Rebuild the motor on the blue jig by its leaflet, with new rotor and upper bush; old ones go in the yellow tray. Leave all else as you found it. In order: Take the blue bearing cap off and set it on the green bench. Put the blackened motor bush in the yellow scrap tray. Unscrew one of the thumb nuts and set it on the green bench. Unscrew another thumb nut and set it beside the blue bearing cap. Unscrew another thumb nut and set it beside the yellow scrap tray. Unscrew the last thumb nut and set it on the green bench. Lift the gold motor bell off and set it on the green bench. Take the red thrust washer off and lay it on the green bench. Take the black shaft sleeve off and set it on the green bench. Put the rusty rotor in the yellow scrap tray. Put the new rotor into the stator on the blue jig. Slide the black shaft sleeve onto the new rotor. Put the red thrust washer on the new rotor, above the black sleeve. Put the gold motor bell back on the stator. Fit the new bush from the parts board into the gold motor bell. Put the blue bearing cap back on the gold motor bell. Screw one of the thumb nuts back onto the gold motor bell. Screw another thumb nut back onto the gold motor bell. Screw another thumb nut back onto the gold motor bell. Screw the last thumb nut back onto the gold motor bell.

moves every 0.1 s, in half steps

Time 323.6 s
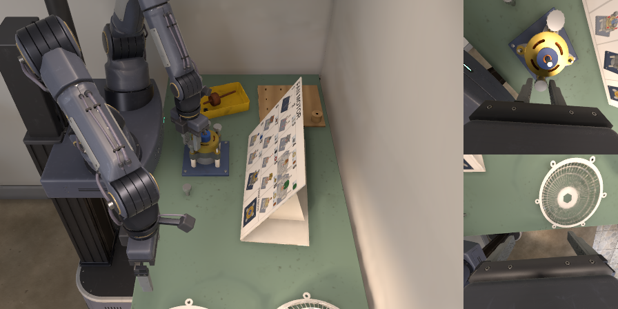C547 R456710371500600500500500400110e415614426 L468745492500600500584500446033e442620524

L500498502500382500500e465500470
L500500502500380500500
L498500502500382500500
L498498502500388498467
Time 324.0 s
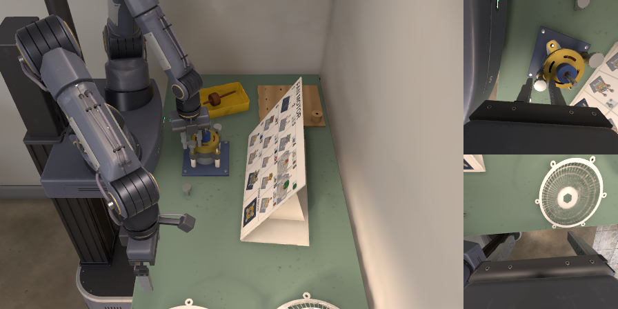C547 R456710371500600500500500400110e415614426 L468745492500600500595500532033e434621517

L498498502500420498500
L498500502500456500500
L499500504500482500500
hold
